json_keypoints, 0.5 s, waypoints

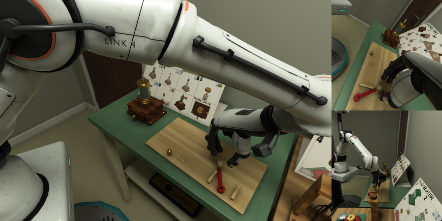R 624 -132 80, 1 -1 -100, -12 99 -1, 32, tips 21 40 177, 34 93 178, 9 93 178, -14 57 94, -30 56 84. Base. Camera 330 -362 513, 33 72 -61, 90 -43 -2
{"arm": {"points": [622.8, -131.0, 200.2, 626.9, -157.2, 80.3, 620.8, -106.0, 80.0], "thumb": [21.3, 40.1, 176.7], "index": [34.1, 92.9, 178.0], "middle": [9.2, 93.1, 177.8], "ring": [-14.4, 56.9, 93.7], "little": [-30.0, 55.8, 84.5]}, "base": [0.0, 0.0, 0.000]}

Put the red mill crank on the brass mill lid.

{"arm": {"points": [621.0, -132.4, 199.0, 623.8, -158.2, 78.9, 617.8, -106.4, 79.0], "thumb": [21.3, 39.7, 176.5], "index": [33.9, 93.0, 178.0], "middle": [9.1, 93.5, 177.6], "ring": [-14.6, 57.0, 94.1], "little": [-29.5, 56.0, 84.3]}, "base": [0.0, -0.2, 0.000]}
